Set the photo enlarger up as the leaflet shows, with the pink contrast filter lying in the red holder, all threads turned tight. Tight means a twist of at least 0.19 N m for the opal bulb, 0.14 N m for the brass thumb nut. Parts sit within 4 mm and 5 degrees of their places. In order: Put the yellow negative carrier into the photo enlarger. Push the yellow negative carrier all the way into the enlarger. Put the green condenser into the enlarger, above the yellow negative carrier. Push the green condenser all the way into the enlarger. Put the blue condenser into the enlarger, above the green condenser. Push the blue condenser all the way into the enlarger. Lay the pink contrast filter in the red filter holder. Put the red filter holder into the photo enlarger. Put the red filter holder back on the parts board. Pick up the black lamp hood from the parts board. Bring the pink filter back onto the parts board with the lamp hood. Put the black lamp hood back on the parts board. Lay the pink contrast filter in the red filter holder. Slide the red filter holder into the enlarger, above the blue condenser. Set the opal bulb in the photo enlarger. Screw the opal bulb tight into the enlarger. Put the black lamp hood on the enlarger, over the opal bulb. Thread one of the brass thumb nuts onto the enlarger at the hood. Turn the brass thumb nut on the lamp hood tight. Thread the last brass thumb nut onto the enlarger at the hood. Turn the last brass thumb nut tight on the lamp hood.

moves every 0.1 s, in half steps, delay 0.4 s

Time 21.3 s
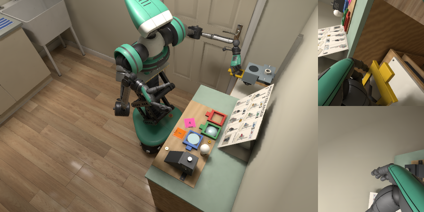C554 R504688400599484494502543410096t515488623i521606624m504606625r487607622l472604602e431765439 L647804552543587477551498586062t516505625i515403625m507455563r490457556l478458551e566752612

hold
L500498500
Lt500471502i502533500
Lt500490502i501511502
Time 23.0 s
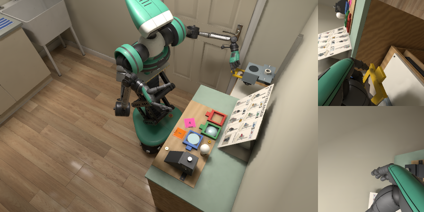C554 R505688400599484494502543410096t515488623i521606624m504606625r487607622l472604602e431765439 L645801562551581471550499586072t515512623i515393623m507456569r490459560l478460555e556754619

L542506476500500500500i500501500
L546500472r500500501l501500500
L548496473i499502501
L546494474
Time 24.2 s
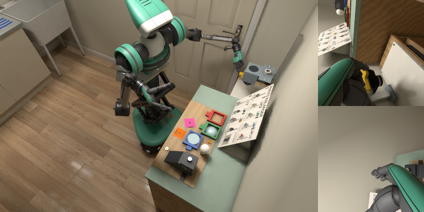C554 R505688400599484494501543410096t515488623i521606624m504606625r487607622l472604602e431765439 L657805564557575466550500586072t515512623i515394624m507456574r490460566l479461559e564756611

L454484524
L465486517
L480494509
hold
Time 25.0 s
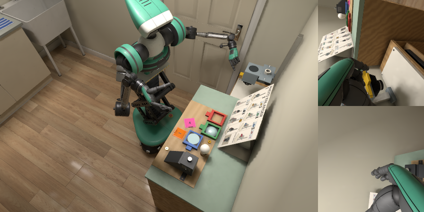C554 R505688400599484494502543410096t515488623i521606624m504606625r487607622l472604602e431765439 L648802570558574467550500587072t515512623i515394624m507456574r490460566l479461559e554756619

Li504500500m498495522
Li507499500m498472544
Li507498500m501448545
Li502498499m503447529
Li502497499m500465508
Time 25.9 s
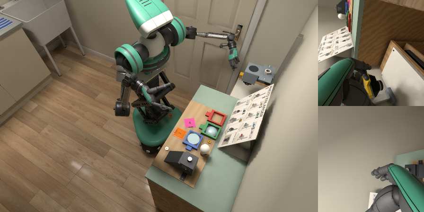C554 R505688400599484494502543410096t515488623i521606624m504606625r487607622l472604602e431765439 L648802570558574467550500587096t515512623i522395625m507407626r490460566l479461559e554756619

L484494469
L472488443502500502500
L461482420e489498508
L453480404502500502500
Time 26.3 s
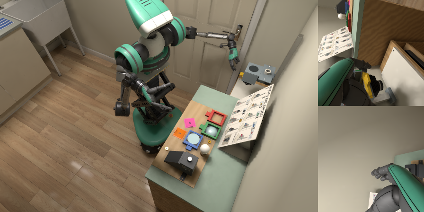C554 R505688400599484494502543410096t515488623i521606624m504606625r487607622l472604602e431765439 L648801569558574467550500587096t515512623i524394624m506394625r490460566l479461559e554756619

L450482398501500504500
L450480398
L450480398499502504500
L450482398499502504500e523490493
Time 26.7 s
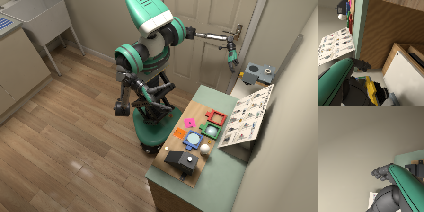C554 R505688400599484494501543410096t515488623i521606624m504606625r487607622l472604602e431765439 L642799557557575468550499587096t515512623i524394624m506394625r490460566l479461559e552756621

L450482396
L450484398501500504500
L450484396
L450484398501502504500
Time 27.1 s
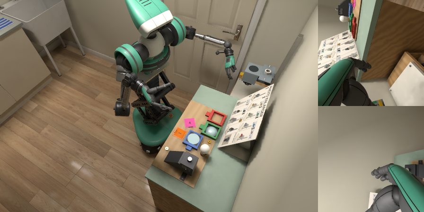C554 R505688400599484494501543410096t515488623i521606624m504606625r487607622l472604602e431765439 L631795536555577468550500587096t515512623i524394624m506394625r490460566l479461559e554755620

L450486398
L452486398502502502500
L450488396499500504500
L451488394499500504500e518546416
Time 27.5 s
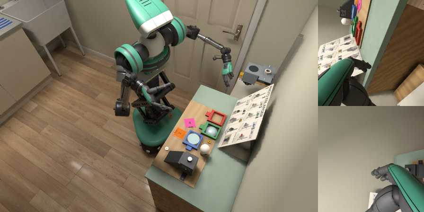C554 R505688400599484494501543410096t515488623i521606624m504606625r487607622l472604602e431765439 L621792514554579470550500587096t515512623i524394624m506394625r490460566l479461559e562753615

L450490396501502504500e511550409
L450490396
L450494396502500502500
L450492396500500502500
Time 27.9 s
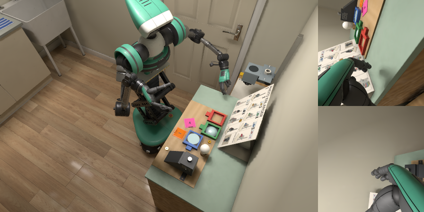C554 R505688400599484494501543410096t515488623i521606624m504606625r487607622l472604602e431765439 L611790493551580470550500587096t515512623i524394624m506394625r490460566l479461559e568759601

L450494396499500504500
L450494398501502504500
L450496398
L452496396502500502500
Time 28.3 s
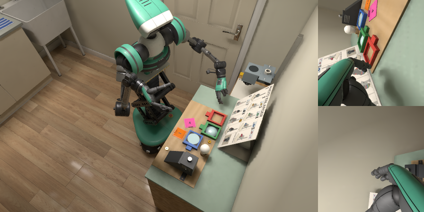C554 R505688400599484494501543410096t515488623i521606624m504606625r487607622l472604602e431765439 L602788475550582471551499586096t515512623i524394624m506394625r490460566l479461559e569766586

L450498396
L450498396499500504500
L450500398499502504500
L451500402e484468413
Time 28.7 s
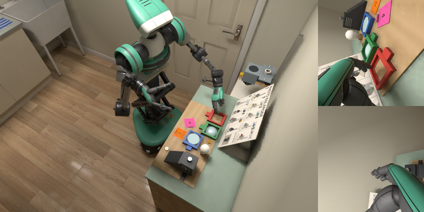C554 R505688400599484494501543410096t515488623i521606624m504606625r487607622l472604602e431765439 L591787453548583472551500586096t515512623i524394624m506394625r490460566l479461559e569769565

L456502409502500502500e485464421
L467500431
L478502454500500502500
L491500479
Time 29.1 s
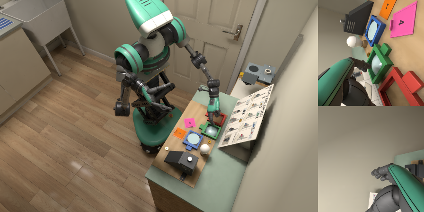C554 R505688400599484494501543410096t515488623i521606624m504606625r487607622l472604602e431765439 L581787432546585473551500586096t515512623i524394624m506394625r490460566l479461559e564767544

hold
hold
hold
hold
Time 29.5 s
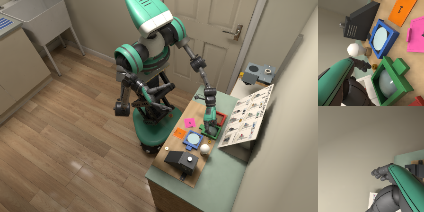C554 R505688400599484494501543410096t515488623i521606624m504606625r487607622l472604602e431765439 L573787416545585474551499586096t515512623i524394624m506394625r490460566l479461559e561760530

hold
L498508500t500498501i500502501m500502501
L496516499
L496528499500498500500t500499500m500502500
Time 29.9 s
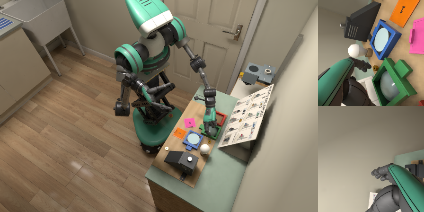C554 R505688400599484494502543410096t515488623i521606624m504606625r487607622l472604602e431765439 L573787416545585474551500586096t515512623i524394624m506394625r490460566l479461559e561760530

L496534499
L496538501
L498534502
L500526500
L500516500
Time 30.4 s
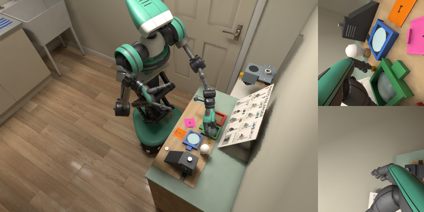C554 R505688400599484494502543410096t515488623i521606624m504606625r487607622l472604602e431765439 L573791416545585474551500586096t515511623i523396625m506396626r490460566l479461559e559762531

hold
L502508502t501498501
Lt502497501
Li501502501
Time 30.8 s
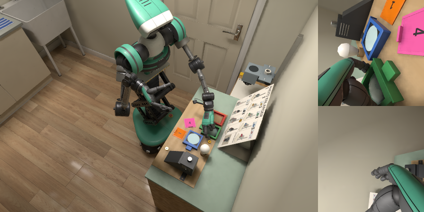C554 R505688400599484494502543410096t515488623i521606624m504606625r487607622l472604602e431765439 L572797416545585474550500586096t514512623i523395625m506396625r490460566l479461559e558763531

Lt502495502i501501500m500503500
Lt502496502m500505500
Lm500505500
L500504500m500505500
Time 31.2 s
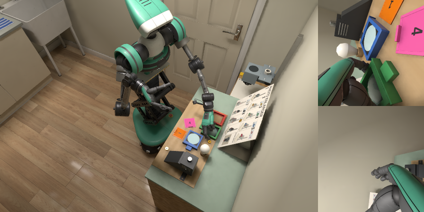C554 R505688400599484494502543410096t515488623i521606624m504606625r487607622l472604602e431765439 L572798416545585474551500586096t513513622i523394624m506396625r490460566l479461559e558763531

Lt501485504i499511503m500506501r500500499l500500499
Lt501470504i499517504m500513501r500500497l500500498
Lt502457503i499522504m500518500l501500497
L500500500m500519500r500500497
L500498500t503461502m500519499r500500497l501499497
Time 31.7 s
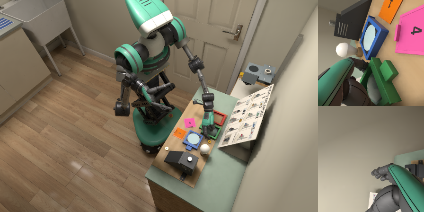C554 R505688400599484494502543410096t515488623i521606624m504606625r487607622l472604602e431765439 L572798416545585474550500586096t514511623i524395624m506400625r490460566l479461559e558763531

L500494500i499521503m500520499r500500497
L500486500r500500497l500500498
L500468500r500500497l500500498
L500452500
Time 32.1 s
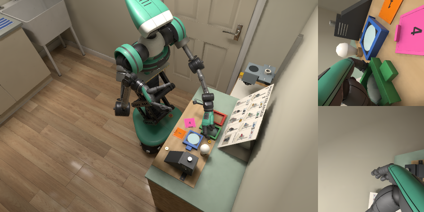C554 R505688400599484494502543410096t515488623i521606624m504606625r487607622l472604602e431765439 L572798416545585474550500586093t513507625i524398625m506400625r490460563l479461557e558763531

L500440502
L500436502i499519503r500499498l500499498
L500448500
L498464500
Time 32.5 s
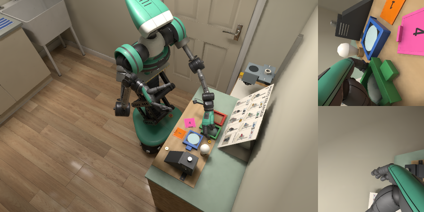C554 R505688400599484494502543410096t515488623i521606624m504606625r487607622l472604602e431765439 L572794416545585474550500586092t514507625i524399625m507400625r490460559l479461554e559762531

L498482502
Lt500462501r500498499l500499499
L500498500
hold
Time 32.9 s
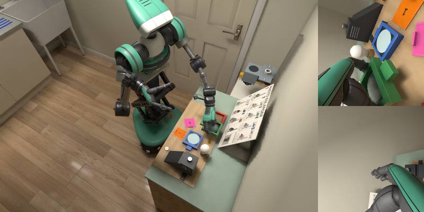C554 R505688400599484494502543410096t515488623i521606624m504606625r487607622l472604602e431765439 L572784416545585474550500586092t515506625i524399625m507400625r490460557l479460552e561759529

L500498502
L506496515
L513496534e522504531
L524498560e533512555
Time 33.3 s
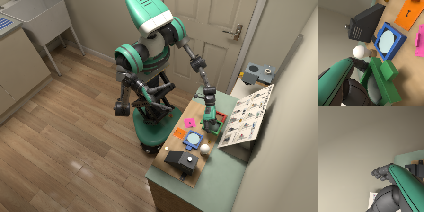C554 R505688400599484494502543410096t515488623i521606624m504606625r487607622l472604602e431765439 L572782416545585474550500586091t514506625i524399625m507401625r490458556l478459551e561759529

L535500582e534518576
L540500599
L544498603
L545500607
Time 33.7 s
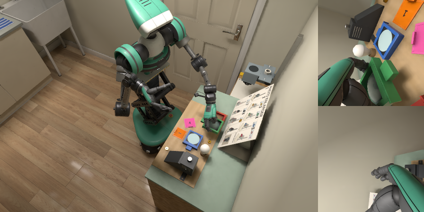C554 R505688400599484494502543410096t515488623i521606624m504606625r487607622l472604602e431765439 L574782420545585474550500586091t514506625i524399625m507400625r490458556l478459551e563760532

L546502606502498502500
L546504606
L547504606
L547504608
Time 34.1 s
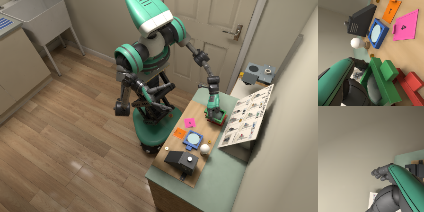C554 R505688400599484494502543410096t515488623i521606624m504606625r487607622l472604602e431765439 L584782442545585473550500586091t514506625i524399625m507401625r490458556l478459551e571764555

L545506607
L546508606
L547508606
L547508606
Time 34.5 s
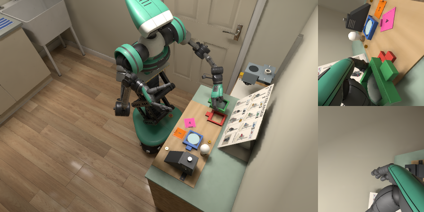C554 R505688400599484494502543410096t515488623i521606624m504606625r487607622l472604602e431765439 L592783461545586474550500587091t514506625i524399625m507401625r490458556l478459551e573764570

L546510606500498500500
L546512606e485438591
L546514606t502463502r499499500e482432582
L546514604e479430574
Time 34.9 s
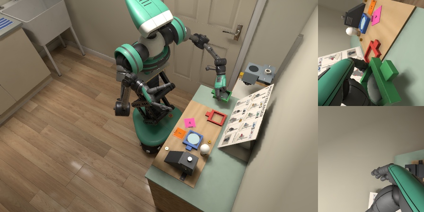C554 R505688400599484494502543410096t515488623i521606624m504606625r487607622l472604602e431765439 L601785483545586474550500587091t514506625i524399625m507401625r490458556l478459551e574758592

L546514602e473448561
L546514602e459488549
L546516604e448522537
L546518606502498498500e445534529
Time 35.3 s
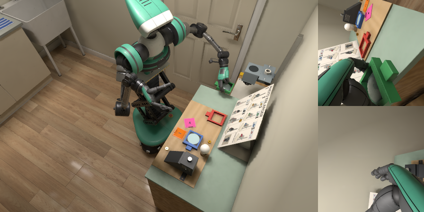C554 R505688400599484494502543410096t515488623i521606624m504606625r487607622l472604602e431765439 L612788507545585473549501587091t514506625i524399625m507401625r490457556l478459551e570741615

L546520606e453532519
L546522606e462526515
L546524604e471522508
L547524598e481514503
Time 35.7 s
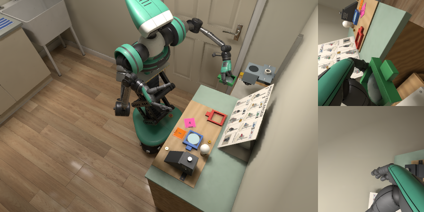C554 R505688400599484494502543410096t515488623i521606624m504606625r487607622l472604602e431765439 L621791528545585473550501587092t514507625i524399625m507401625r490457556l478459551e561743623

L546520587e494508497
L548516561e513500492
L546512531
L538504503
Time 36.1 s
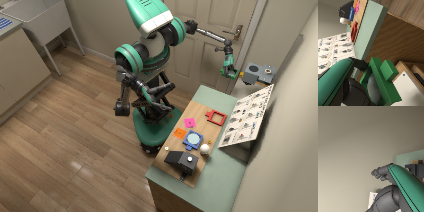C554 R505688400599484494502543410096t515488623i521606624m504606625r487607622l472604602e431765439 L631796548545585474549501587092t514507625i524399625m507401625r490457556l478459551e554747625

L527500494
L513498494t500463502i499518503m499520500
L502498498500498500500
hold
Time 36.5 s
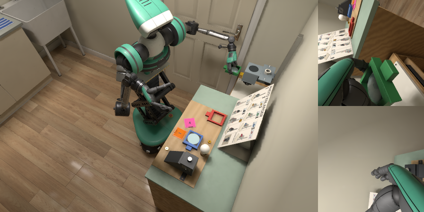C554 R505688400599484494501543410096t515488623i521606624m504606625r487607622l472604602e431765439 L640799556545585474549501587092t514507625i524399625m507401625r490457556l478459551e558747623

hold
L502498498
L507498495
L513496494
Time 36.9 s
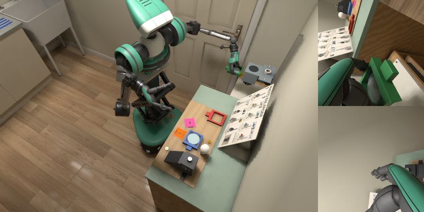C554 R505688400599484494502543410096t515488623i521606624m504606625r487607622l472604602e431765439 L642799556545585474549500587092t514507625i524399625m507401626r490457556l478459551e560746622

L515496492
L515498492
L516498490
L518498490500500498500
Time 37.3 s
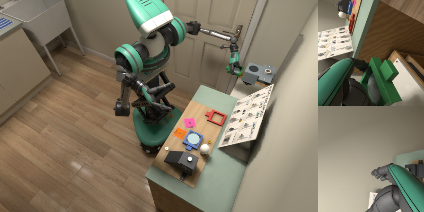C554 R505688400599484494501543410096t515488623i521606624m504606625r487607622l472604602e431765439 L643799555545585474549500587092t514507625i524399625m507401626r490457556l478459551e561746621

L518496490
L520498489
L522496489
L520496491e518492484
